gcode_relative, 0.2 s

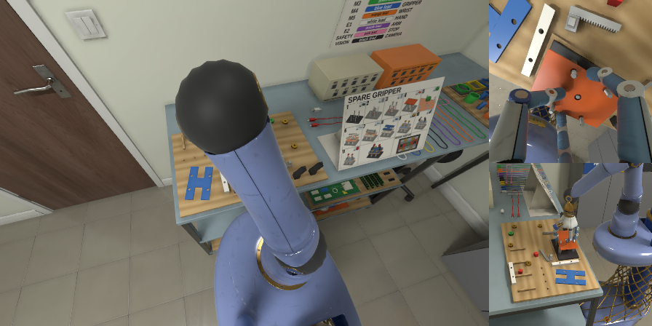R 380 14 96, 0 3 -100, 0 -100 -3, 59, tips 0 -17 139, 47 7 145, -47 7 145. Base. Head -15 57. Camera 7 133 728, 52 -14 -84, -27 -96 0

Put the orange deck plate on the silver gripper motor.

G91 G1 X-0.1 Y-0.6 Z-8.2 A0.0 B0.0 C0.0 S43.6
